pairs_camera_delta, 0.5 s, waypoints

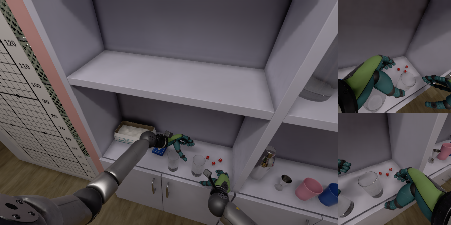R 191 303 802, -32 21 93, 87 -33 37, 83, tips 15 -2 124, 21 96 126, 4 96 125, -12 97 122, -27 93 108. L 94 187 844, 67 71 21, -43 60 -68, 83, tips 15 2 124, 21 -96 125, 4 -96 125, -12 -97 122, -28 -97 106. Camera 858, 0 -74 -67

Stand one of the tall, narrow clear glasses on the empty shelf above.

R: position x=-9 y=-10 z=+37 rotation rx=-0.4 ry=-7.7 rz=-7.5 grip=-7 thumb thumb_x=+0 thumb_y=+7 thumb_z=+0 index index_x=+0 index_y=-2 index_z=+0 middle middle_x=+0 middle_y=-2 middle_z=+0 ring ring_x=+0 ring_y=-3 ring_z=+0 little little_x=+0 little_y=+2 little_z=-1 | L: position x=+0 y=+0 z=+0 grip=+1 thumb thumb_x=+0 thumb_y=+0 thumb_z=+0 index index_x=+0 index_y=+0 index_z=+0 middle middle_x=+0 middle_y=-1 middle_z=+0 ring ring_x=+0 ring_y=+0 ring_z=+0 little little_x=+0 little_y=+0 little_z=+0
